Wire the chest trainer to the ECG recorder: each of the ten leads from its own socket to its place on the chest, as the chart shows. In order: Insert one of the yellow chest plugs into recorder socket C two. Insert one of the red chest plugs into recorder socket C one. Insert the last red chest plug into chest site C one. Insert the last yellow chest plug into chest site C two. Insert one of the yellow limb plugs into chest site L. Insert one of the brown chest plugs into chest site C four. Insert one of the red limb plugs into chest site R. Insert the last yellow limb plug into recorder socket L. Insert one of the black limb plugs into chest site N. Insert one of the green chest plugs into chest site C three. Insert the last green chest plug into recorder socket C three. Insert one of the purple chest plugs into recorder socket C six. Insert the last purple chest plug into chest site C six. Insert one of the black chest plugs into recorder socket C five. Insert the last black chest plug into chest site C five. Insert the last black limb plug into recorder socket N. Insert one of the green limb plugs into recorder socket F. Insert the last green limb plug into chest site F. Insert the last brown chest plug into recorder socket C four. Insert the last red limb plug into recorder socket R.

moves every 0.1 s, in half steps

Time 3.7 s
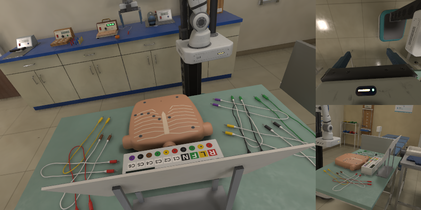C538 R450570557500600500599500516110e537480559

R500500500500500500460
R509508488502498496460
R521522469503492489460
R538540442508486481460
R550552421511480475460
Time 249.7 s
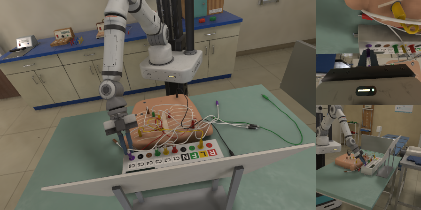C538 R460626344518576438596499527010e467513440

hold
R500504500
R500508500
R500510500
R500514500
R500516500
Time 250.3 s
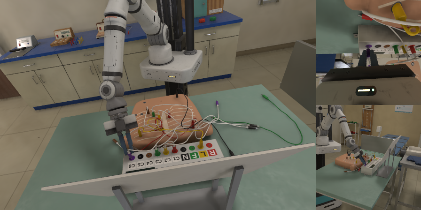C538 R460627344518576438596499527010e467513440

R500520500
R500520500
R500524500
R500528500504500502500
R500532500
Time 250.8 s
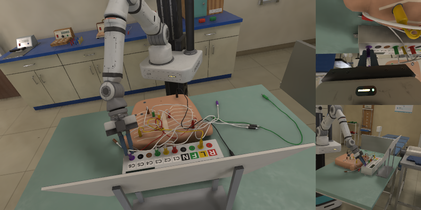C538 R460627344519575436596499528010e467514439

R500504496500500500500
hold
hold
hold
hold
hold
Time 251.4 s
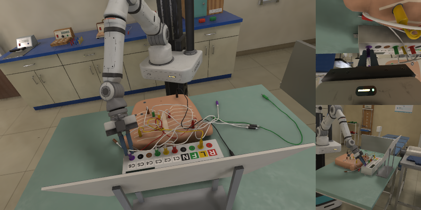C538 R460627344519575436596499528010e467514440

R500510498498500500500
R500516498496500500500
R500522498496500498500
R498528498498500500500
R498530500498502500500
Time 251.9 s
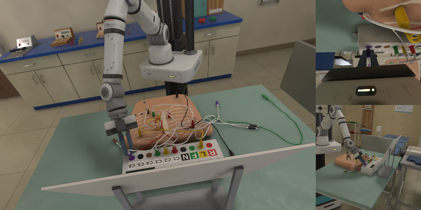C538 R460627344520571432596499528010e466514439

R498530500500502500500
R498530500502502500500
R498530500502500500500
R498532500
hold
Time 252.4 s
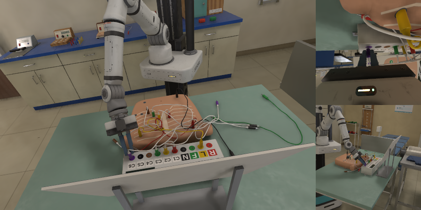C538 R459628344522566428596499528011e464515439

R498524500
R498516500
R498514500
hold
hold
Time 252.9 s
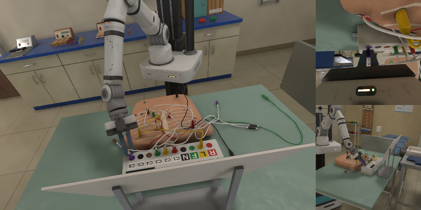C538 R459628344521568430596499528011e465515439

R500512496506494502500
R500510494510488504500
R500514494510486504500
R500520494506486504500
R500522494504486502500
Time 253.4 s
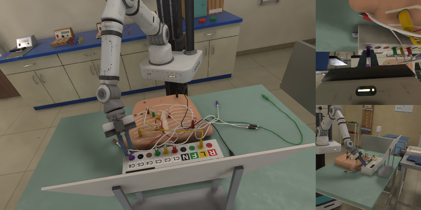C538 R459628344527571435593499537011e463516439

R500524494504486502500
R500528494504486504500
R502532494504488504500
R500532494504492504500
hold
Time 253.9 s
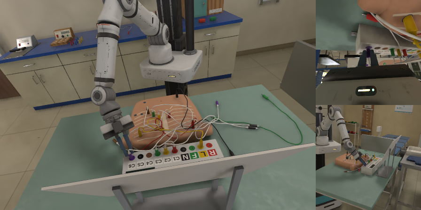C538 R459628344534570438588499547011e461518438

R500526496
R502518496
hold
hold
R500516496500500500500
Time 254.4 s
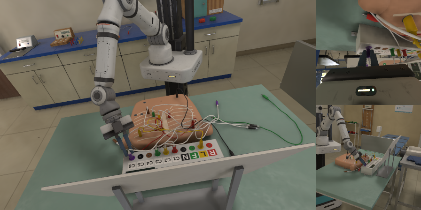C538 R459628344534571438588499547011e461518438

R500516498496500498500
R500516498494500496500
R500516498496500498500
R500518498498500498500
R500518498498502498500
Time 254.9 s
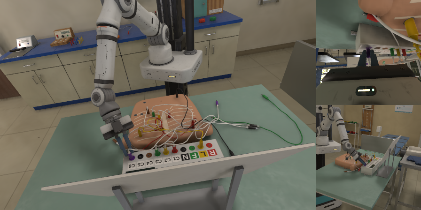C538 R459628344537566434588499548011e460519438

R500518498496502498500
R500520500496500498500
R500522500
R500516500
R500520498
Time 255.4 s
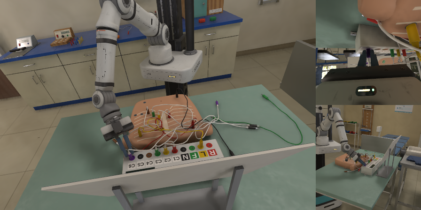C538 R459629344538562431588499548011e458520437

hold
R500514498
R500508498
R500506498
hold
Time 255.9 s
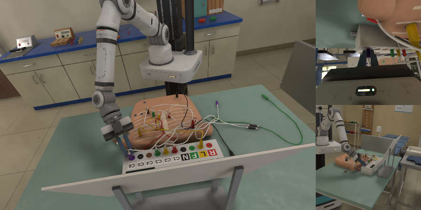C538 R459629344538563432588499548011e459520438

hold
R500500500500500500500
hold
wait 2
R500500500500500500513
hold
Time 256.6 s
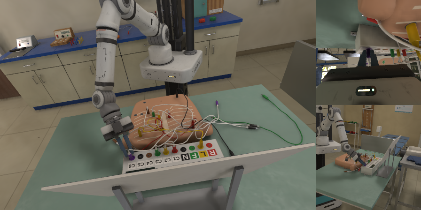C538 R459629344538563432588499548011e459520438

hold
hold
hold
R500500500
R496496506
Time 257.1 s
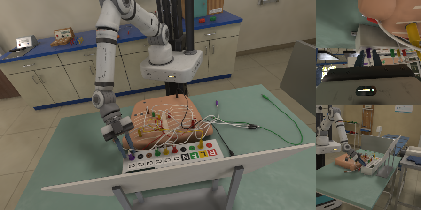C538 R459629344538563432588499548024e459520438

R489484520502500502500
R477464541
R468442563
R468432575502500496500
R482432574506500490500
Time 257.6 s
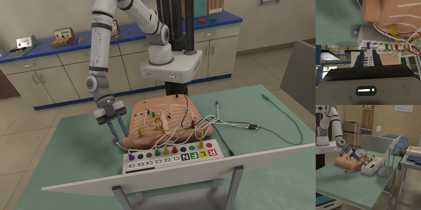C538 R453617358538563433588498547024e457509448

R512444570513500480500
R550458561523500465500
R579470554533500457500
R597478546539498455500
R603484543545496457500
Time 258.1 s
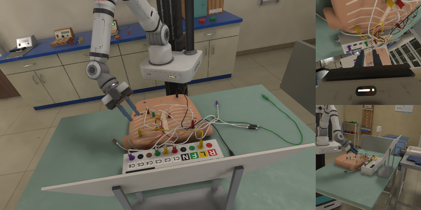C538 R468608372558563448581460542024e461501456

R603490541549494461500
R603492541553494467500
R605494541555492471500
R605496543557490477500
R603498543560486484500
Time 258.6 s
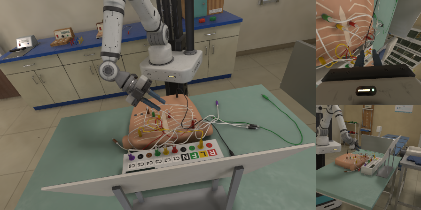C538 R494606383576563483565426518024e468501453

R603500541562484492500
R603502541562484500500
R601504539560484506500
R597504540558482513500
R595508540557482521500
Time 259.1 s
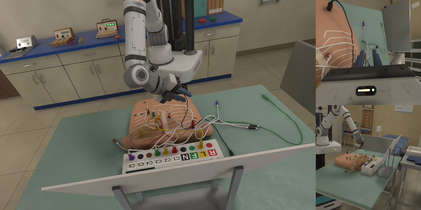C538 R520607393572563528568428487024e482505444

R593512538555482529500
R591514538551482535500
R589518538545482541500
R587524538541482545500
R585530536535482551500
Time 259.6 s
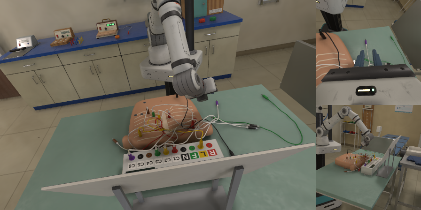C538 R542612403541564565591465477024e502514436

R581540534529484553500
R573552534521486549500
R557568533513490540500
R533584527507494524500
R513588524
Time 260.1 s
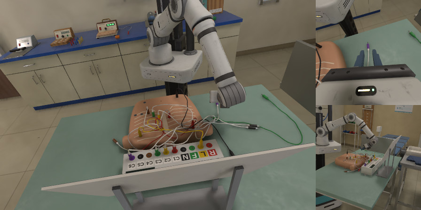C538 R557629411512563577599501484024e522529431

R505576522
R502554518
R502526510
hold
hold
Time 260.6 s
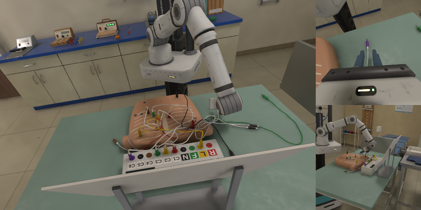C538 R557638414512563576599501484024e525535429

hold
hold
R501504520
R503510540500498500500
R505514552
R505520548498496500500
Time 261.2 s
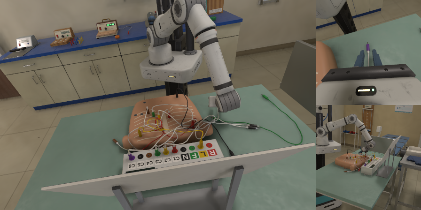C538 R558640420512563576599501485024e526532431

R505526544
R503530536
R503528524
R500522512
R500514506
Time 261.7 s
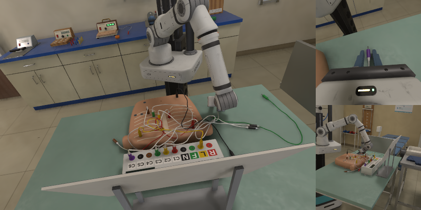C538 R558646428511564576599500486024e529533432

R500510502
R500506500
R500504500
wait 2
R500502500500500500476
hold
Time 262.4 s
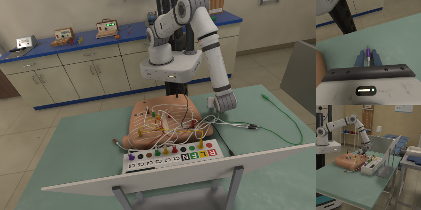C538 R558648428511564576599500486024e529534431

hold
hold
hold
hold
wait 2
R500480500
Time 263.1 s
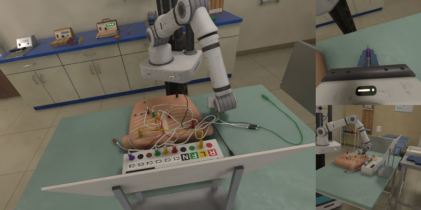C538 R558648428511564576599500486011e529534431

R500454500
R500418500
R498396500498498502500
R488382496490498510500
R476382495479496521500
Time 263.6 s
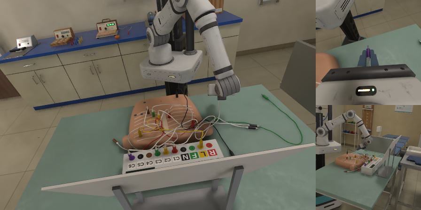C538 R557627428509566574599502486011e525519440

R464390489465496529500
R454404485455496533500
R442414481449500535500
R433420480445502533500
R425422478443506531500
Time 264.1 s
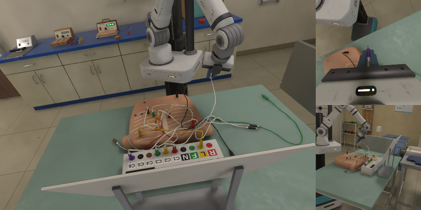C538 R545603424486589543596523482011e517495464

R419426478443510527500
R413428476445512523500
R407430474445514521500
R401432473442516519500
R397438471442518517500
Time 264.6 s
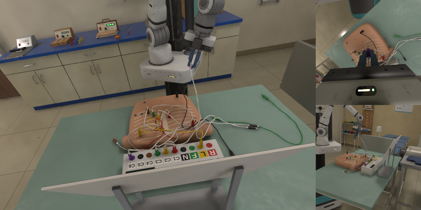C538 R522585418470595499587527458011e503481489

R391448471446520515500
R385462469448522513500
R377482471452522513500
R373500473458522513500
R373522475468524513500
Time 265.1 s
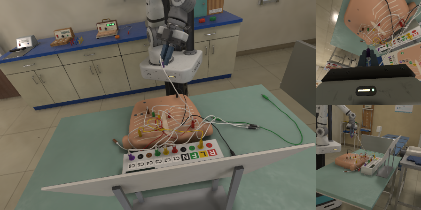C538 R493577411456583466574512434011e493478504

R375540477476524511500
R379554479482522506500
R386564483484518502500
R400580487490514498500
R418596492494510496500
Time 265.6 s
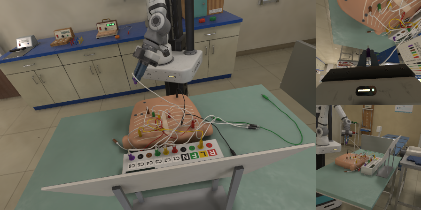C538 R464591406447576462561503421011e491480492

R444608497498508496500
R468612501500504496500
R488610500
R496604502
R500584502
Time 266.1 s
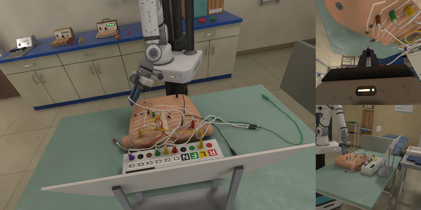C538 R456618405447576463559501419011e488489466

R500560502498500498500
R500530500
hold
hold
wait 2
R502502502
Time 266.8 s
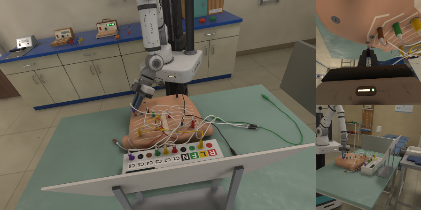C538 R456626405448576462559500419011e488493459

R502506502
R502510502
R500512502
R500512502
R500512500
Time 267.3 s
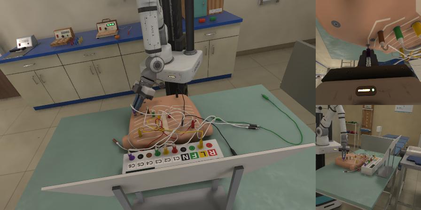C538 R456628405448576462559500419011e488495456

R500510500
R500512500
R500514500
R500516500
R500514500
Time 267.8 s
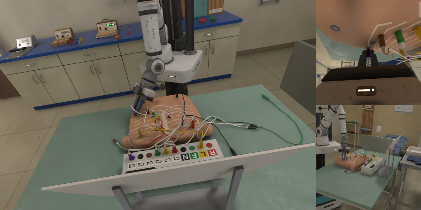C538 R456630405447576462559500419011e488497454

R500518500
R500518500
hold
R500500500500500500500
R500500500502500498500
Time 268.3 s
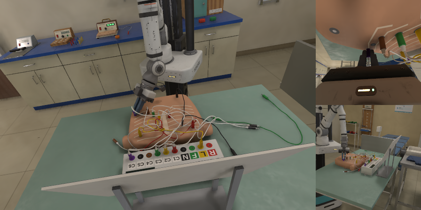C538 R456632405447575462559500419011e488498453

hold
hold
hold
hold
R500500500500500500513
hold
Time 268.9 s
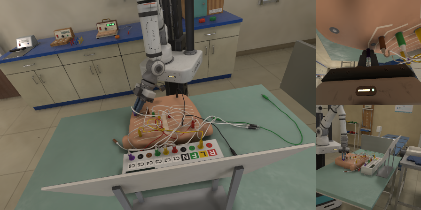C538 R456632405447576462559500419012e488497453

hold
hold
R502498502
R512484508502500500500
R524464517
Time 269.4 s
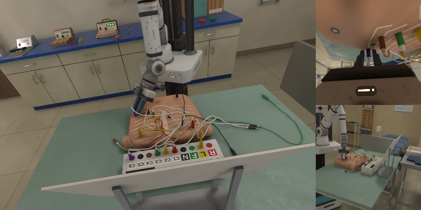C538 R457631406447576463558501419024e488497454

R543436531
R555420539
R567418534500502498500
R571428524502506496500
R576448508506512490500
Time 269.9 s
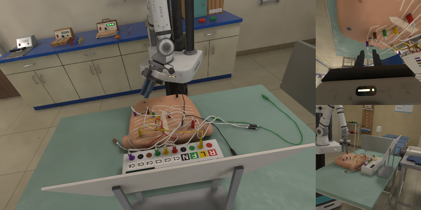C538 R471613414448577464557500418024e495484476

R580466492508516484500
R583480478507520476500
R583486474509522470500
R585492472509522466500
R587494470511522462500
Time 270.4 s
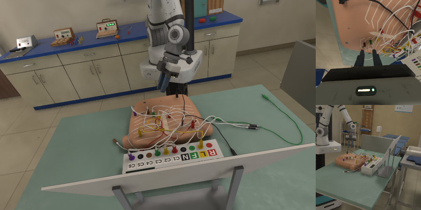C538 R490607411458588476544497410024e499483480

R587496470511522458500
R587496470511522456500
R585498472511522454500
R587500470511520452500
R587502470511518450500
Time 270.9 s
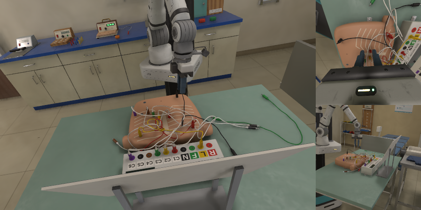C538 R514606403494599491522493403024e500486474

R587502470509518448500
R585502470509518448500
R585504470507518448500
R585510472507518448500
R585514472505520450500
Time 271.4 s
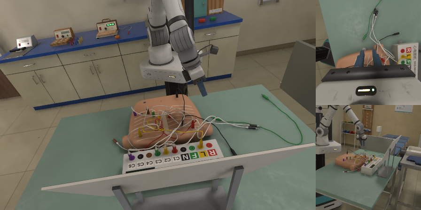C538 R536607396536593496504495400024e500490465

R581516472505520452500
R581522472503522454500
R579528472503522456500
R577536474501524460500
R573550474499524466500
